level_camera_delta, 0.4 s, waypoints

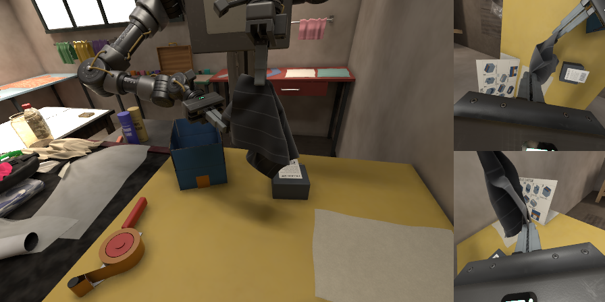R -27 243 491, 58 30 -76, -79 0 -61, 2. L 59 120 448, -10 94 -33, 27 34 90, 2. Base. Camera 1366, -4 54 84, 100 8 0

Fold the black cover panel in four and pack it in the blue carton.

R470470500510482510498 L500500500500501500503 B500500501
